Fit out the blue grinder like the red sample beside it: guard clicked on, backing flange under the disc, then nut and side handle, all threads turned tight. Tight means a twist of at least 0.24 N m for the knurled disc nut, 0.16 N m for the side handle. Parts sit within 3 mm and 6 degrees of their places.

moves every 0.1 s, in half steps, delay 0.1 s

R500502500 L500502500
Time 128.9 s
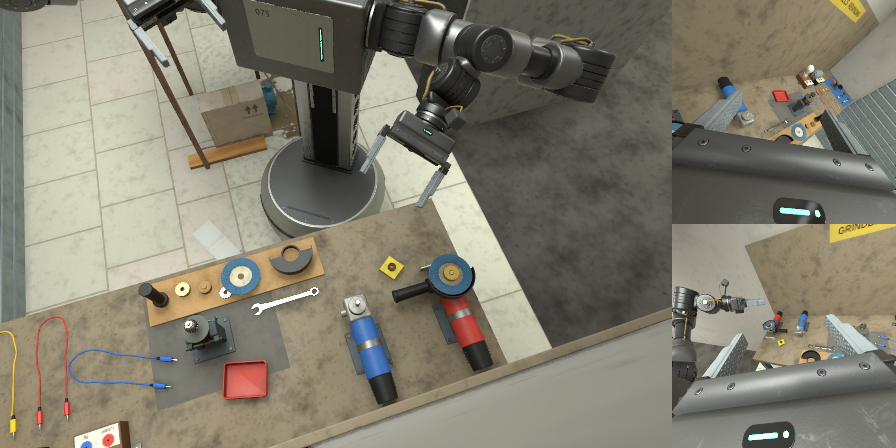C565 R440636399564527428424506435110e340642450 L525671347449537422414469541110e618662406

B500500503
B501500512
B503500525
L504504499 B504500538
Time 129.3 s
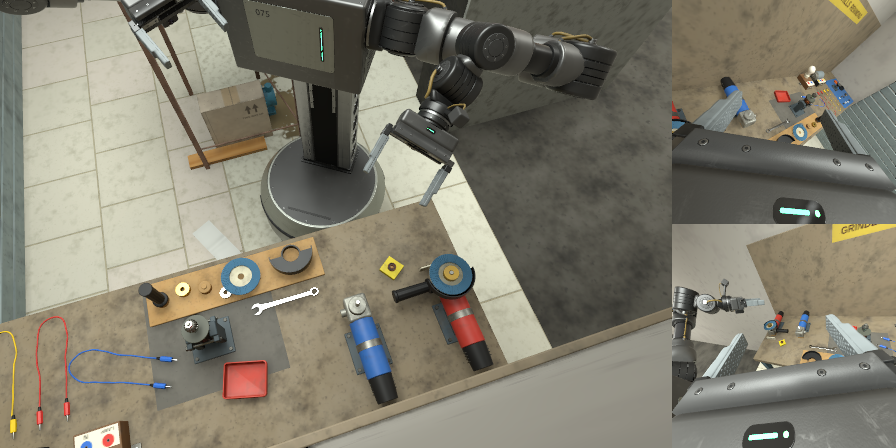C565 R441636397565527429426506434110e340642448 L528671347451537421413469539110e619662408

L506504498 B505500548
R506502498 B507500556
B508500564
B508500570
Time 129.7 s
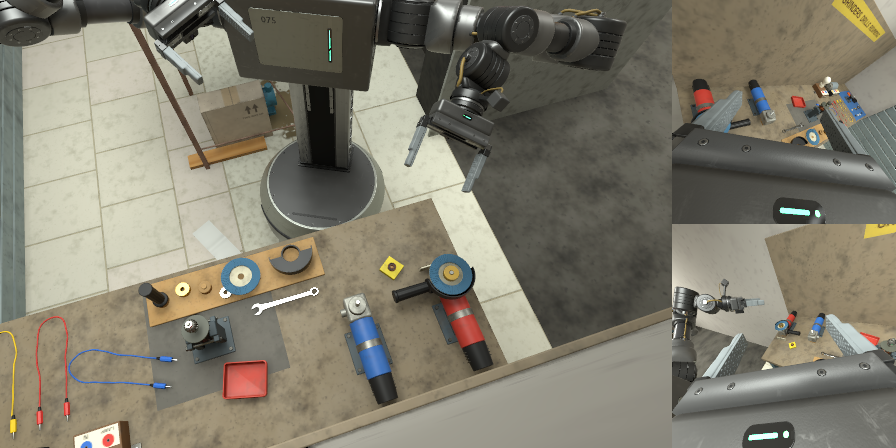C565 R456636390575527440437506423110e347642426 L550671354464537415408469526110e629662426

L501502502 B508501575
B508501576
B508501575
B508501572
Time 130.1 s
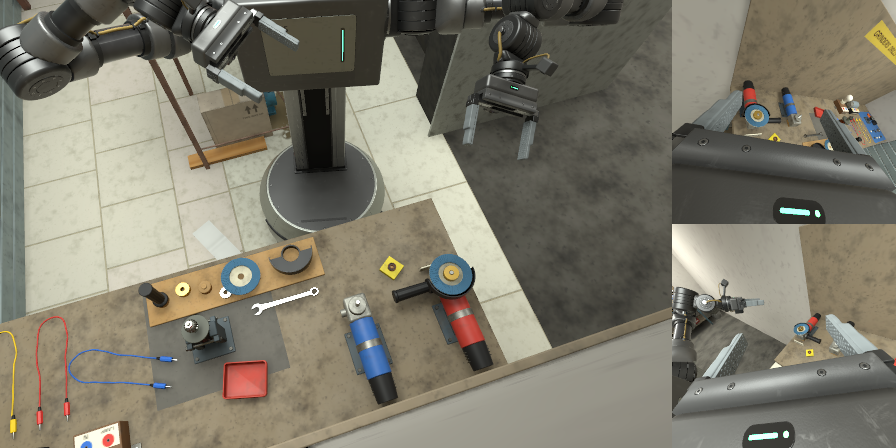C565 R480636383587527459456506410110e365642394 L579671369484537408405469504110e640662457

B508501567
B507501562
B506500554
L500502500 B505500544
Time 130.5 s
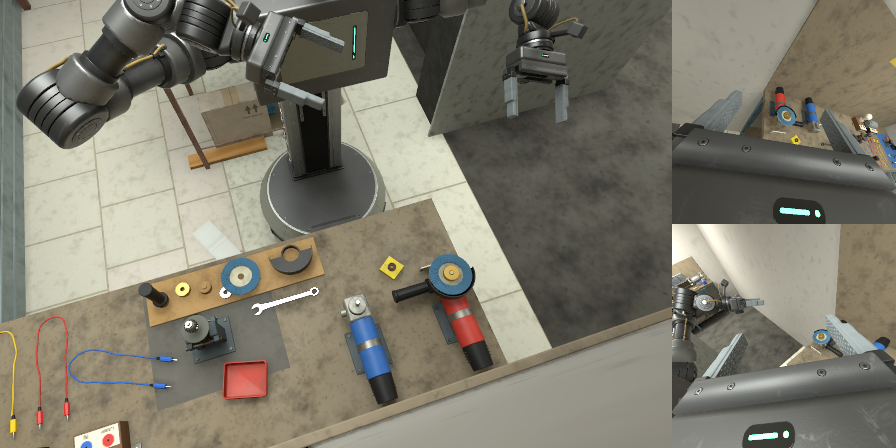C565 R501636381594527478475506403110e387642368 L601671388503537407406469485110e643662488

B504500534
R496502499 L497502497 B502500522
B501500510
L495500497
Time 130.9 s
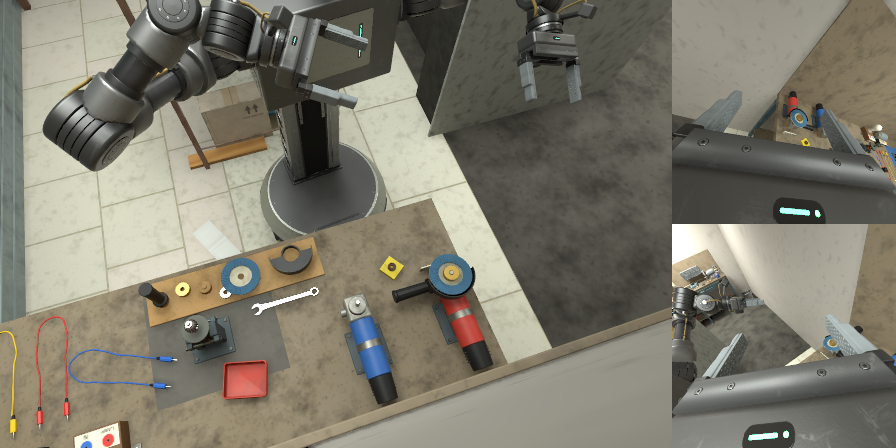C565 R511636382595527486484506402110e401642357 L609672398511537408408469476110e642662503

R496502501
hold
hold
hold
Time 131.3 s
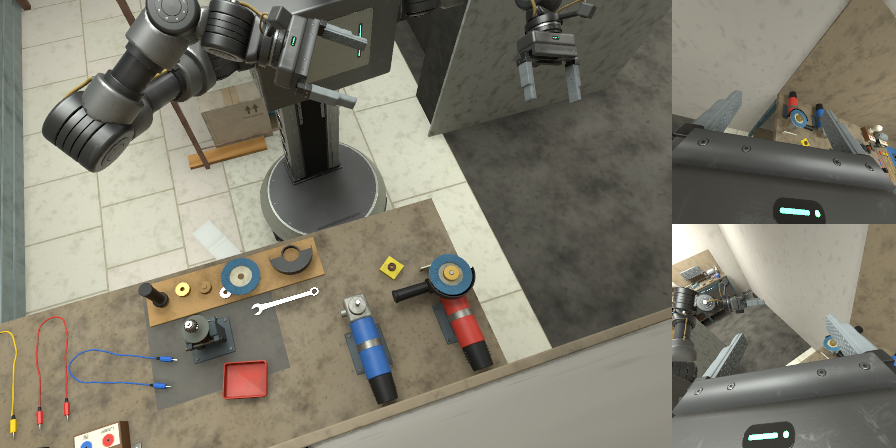C565 R510636382595527486484506401110e401642357 L609671397511537408408469476110e642662503

R490526493503502512500
R478554481507506525500
R463590467511508538500
R452614456513510546497e475506507
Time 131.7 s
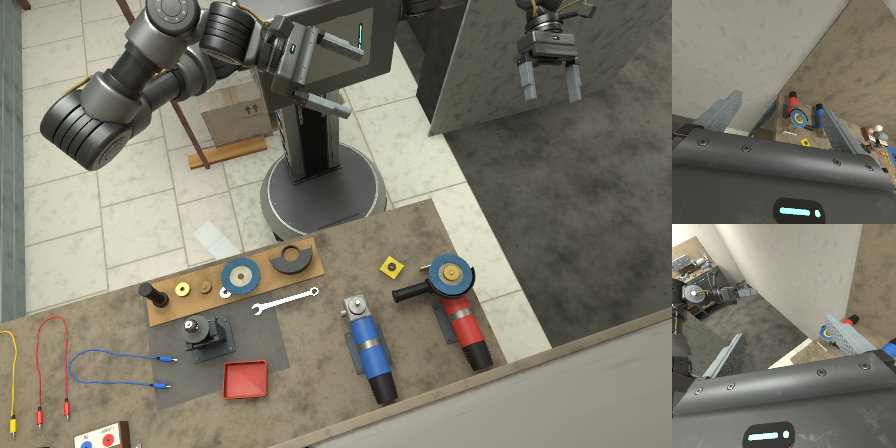C565 R508643380591538485481507402110e400642357 L609671397511537408408469476110e642662503

R446628451513508546500e468516505
R447628453512506540495e461516509
R447628455512504534500e462530505
R447628455510504528500e466546499
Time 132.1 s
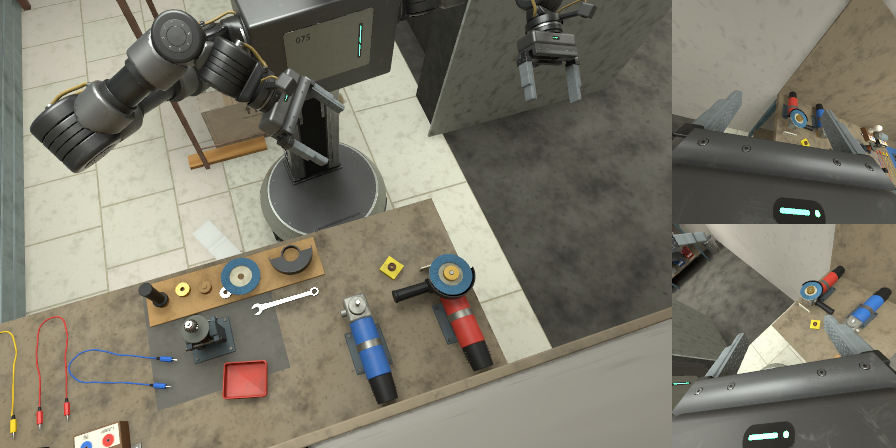C565 R498667370576564485473509404105e394645358 L609671397511537408408469476110e642662503

R449626454509504524500e472554496
R450626456506502521500e472562496
R449624461506502519500e470564498
R448626463503504518496e473564502
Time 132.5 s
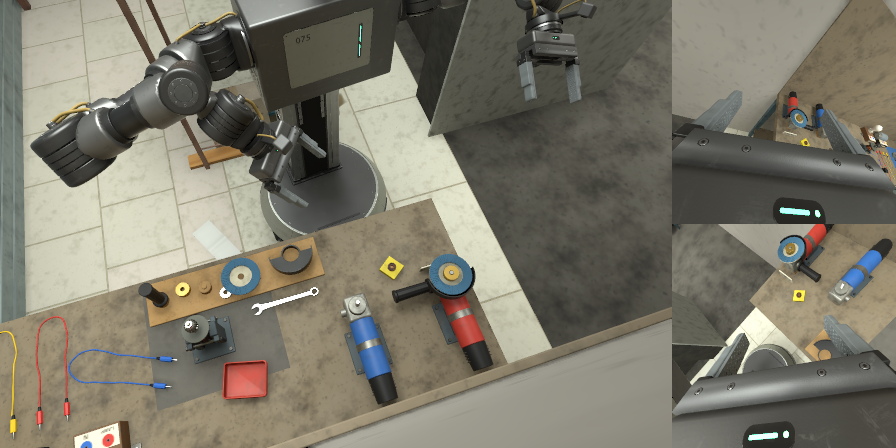C565 R487693362564576488470510405105e387656358 L609671397511537408408469476110e642662503

R448624463503506516500e471560507
R448626465501506516495
R449624467498508515500
R447624470498512515500
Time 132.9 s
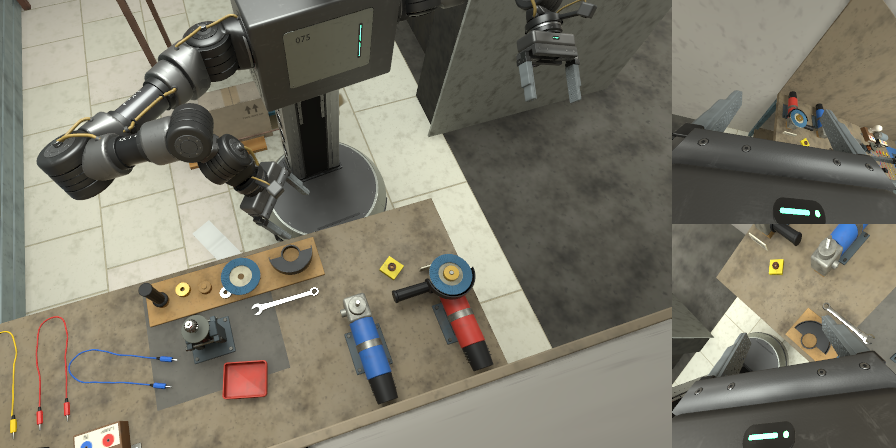C565 R477718354554583487466508406100e381670358 L609671397511537408408469476110e642662503

R446622472496514516500
R450610477496514516500
R460584485496512514500
R474558489496508509500
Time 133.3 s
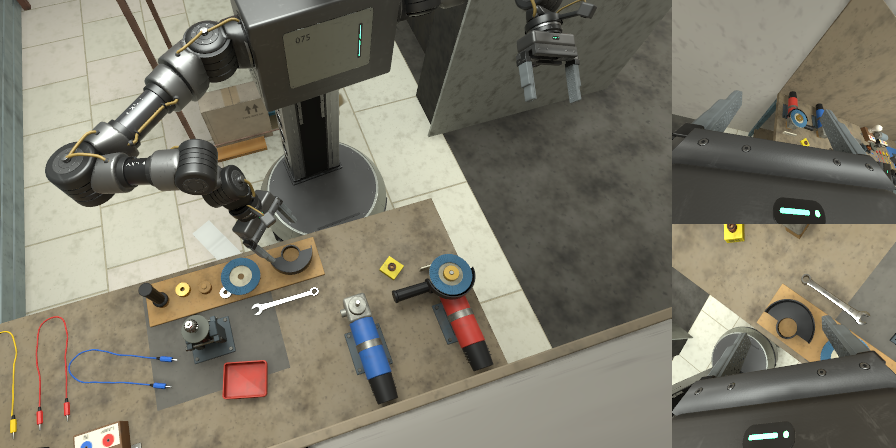C565 R467741349544588481457502410100e376681361 L609671397511537408408469476110e642662503

R488530495
R496512499
R498502501500502500500
hold
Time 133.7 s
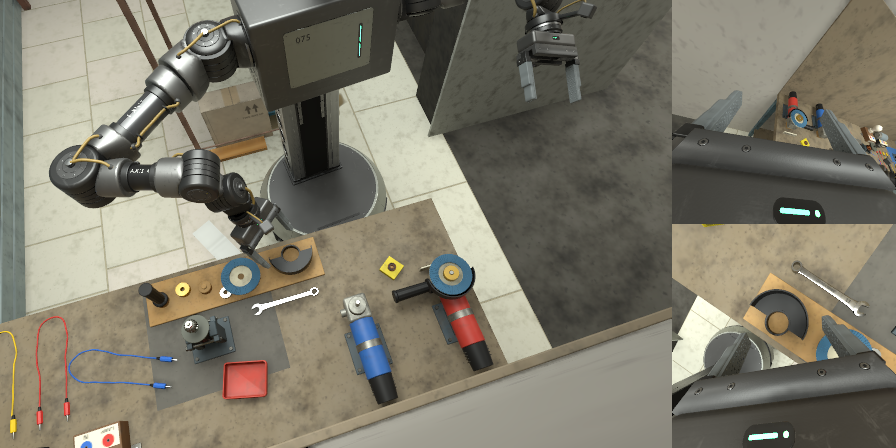C565 R464746348541589479455500411100e376685361 L609671397511537408408469476110e642662503

hold
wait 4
R502504499
hold
hold
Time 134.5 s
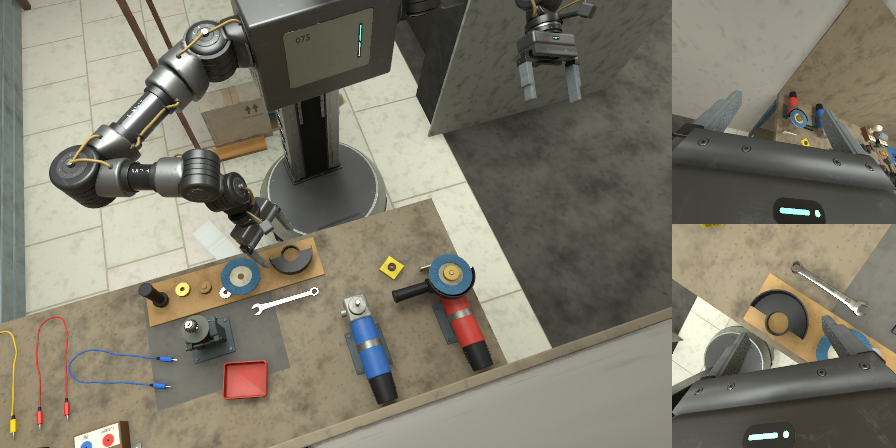C565 R464746348541589479454500411100e376685361 L609671397511537408408469476110e642662503

hold
R507514496e509496495
R517526493
R526544488
R528556488
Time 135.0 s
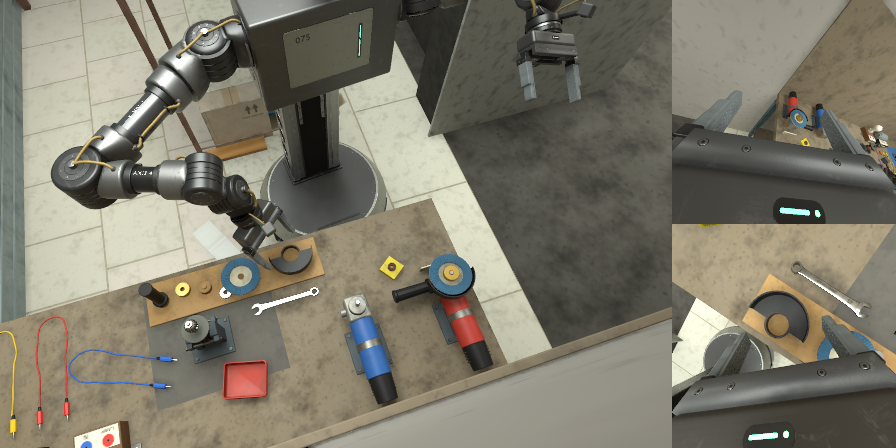C565 R466748347541589479454500411100e377685360 L609671397511537408408469476110e642662503

R518562491
R507556496
R500544500
R498534501
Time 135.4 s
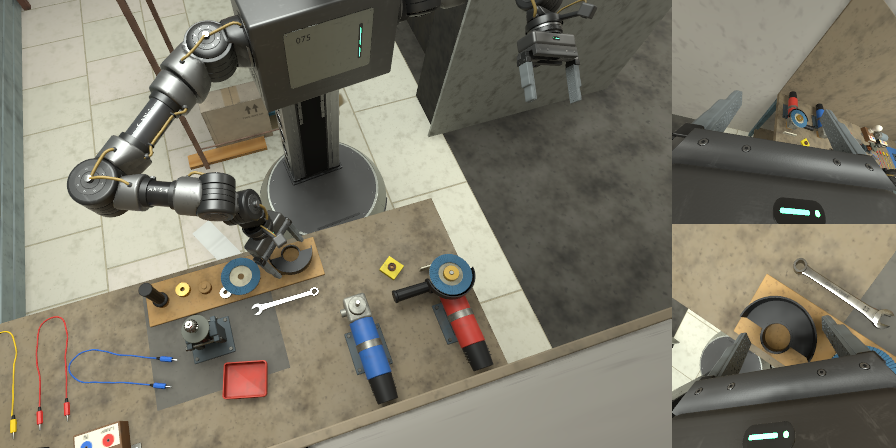C565 R470759346541589479454500411100e381692359 L609671397511537408408469476110e642662503

R498520501
hold
hold
R500502500500500500465
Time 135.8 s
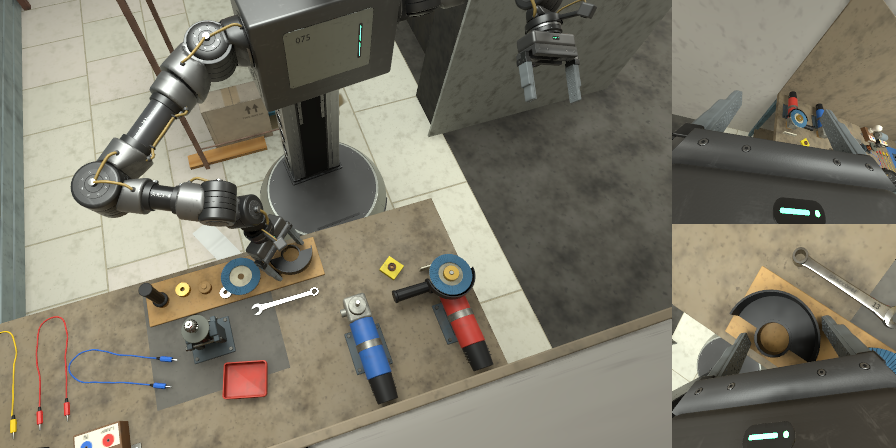C565 R470763346541589479454500411100e380695359 L609671397511537408408469476110e642662503

hold
hold
hold
hold
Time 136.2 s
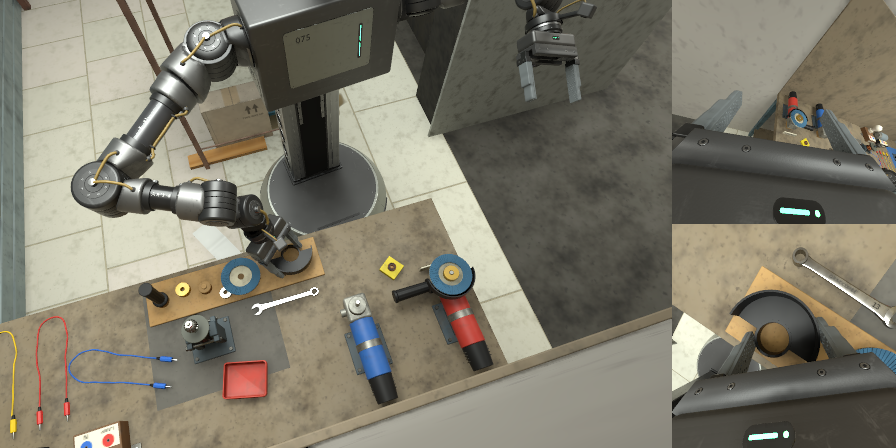C565 R470764346541589479454500411082e380695359 L609671397511537408408469476110e642662503

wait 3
R502482499
R505460496
R520434484
R535416471
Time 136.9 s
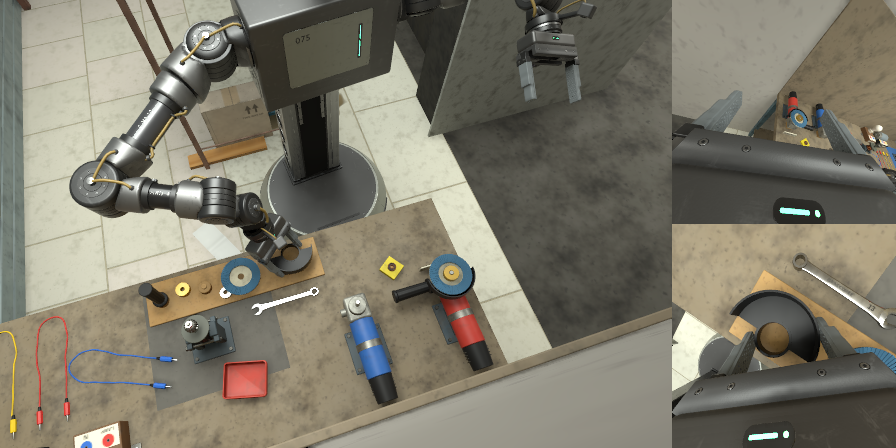C565 R470760345541589479454500411082e381693359 L609671397511537408408469476110e642662503

R550404456e553434466
R561400445e563416465 Le499498498
R576414432e575426465
R588436422e590444467
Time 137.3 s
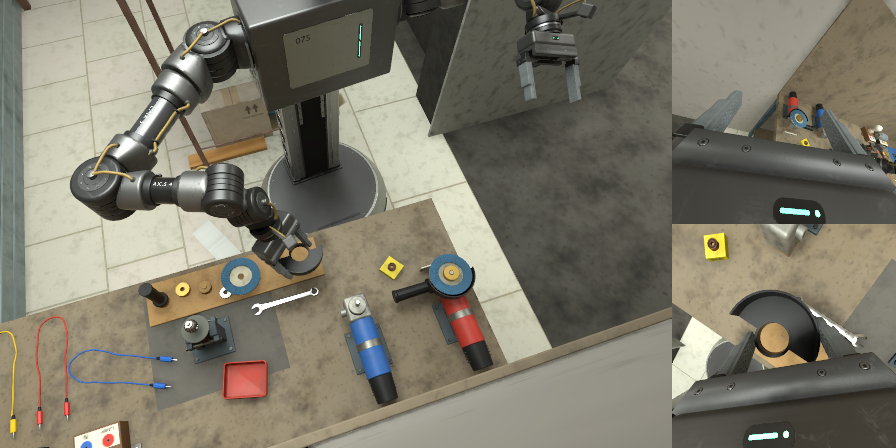C565 R479742337541589479454501411082e390681353 L609671397511537408408469476110e642662503

R597464413
R601486410
R596506414
R586516423
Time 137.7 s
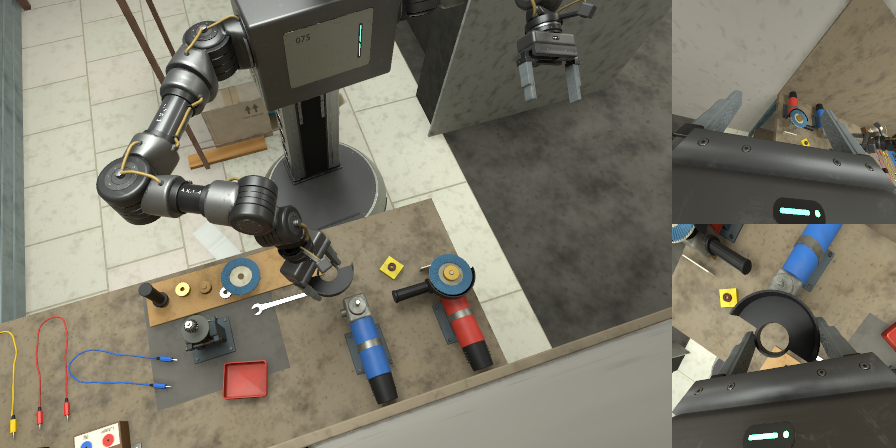C565 R498732321540589480454501411082e410673346 L609671397511537408408469476110e642662503

R563518444
R539516463
R516512483
hold
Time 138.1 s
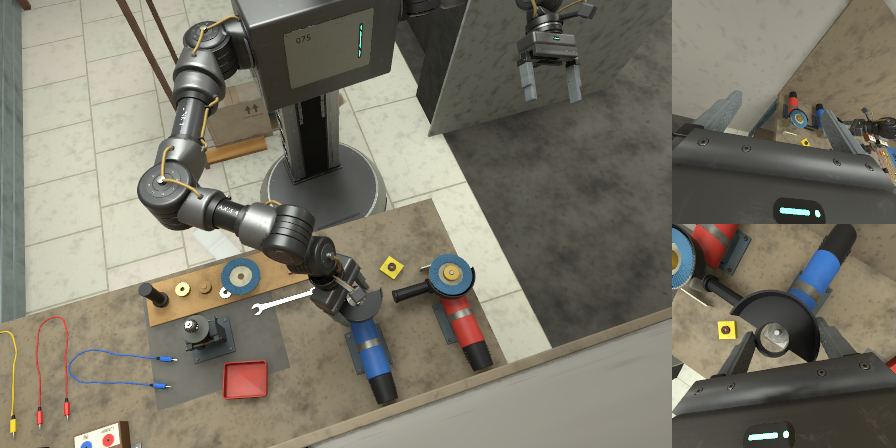C565 R511735309540589480454501411082e426674344 L609671397511537408408469476110e642662503

hold
hold
hold
hold
hold
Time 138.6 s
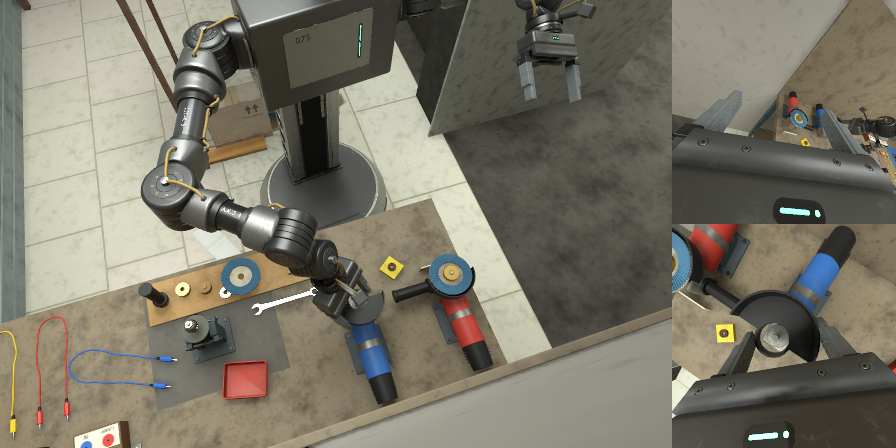C565 R512735308541589479454500411082e427675344 L609671397511537408408469476110e642662503

R501512502
R499524502500498500500
R499532502
R500534500
